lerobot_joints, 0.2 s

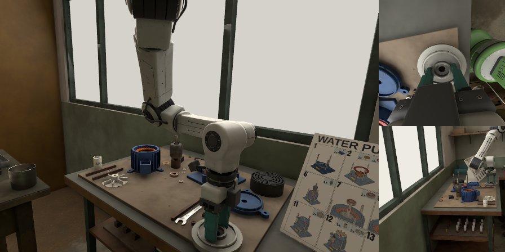R joints -66 46 139 129 -28 -91 -12, 440 -119 38, 0 0 -100, -95 -30 0, 47. Torso joints 566. Base. Camera 114 -444 378, 57 80 -20, 82 -58 4
{"j1.pos": -65.8, "j2.pos": 45.6, "j3.pos": 139.5, "j4.pos": 129.4, "j5.pos": -27.7, "j6.pos": -91.5, "j7.pos": -11.8, "grip.pos": 50, "t1.pos": 566.3, "forward.pos": 0.0, "left.pos": 0.0, "turn_left.pos": 0.0}

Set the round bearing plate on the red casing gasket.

{"j1.pos": -65.8, "j2.pos": 45.6, "j3.pos": 139.5, "j4.pos": 129.4, "j5.pos": -27.7, "j6.pos": -91.4, "j7.pos": -11.8, "grip.pos": 39, "t1.pos": 566.3, "forward.pos": 0.2, "left.pos": 0.3, "turn_left.pos": 0.0}
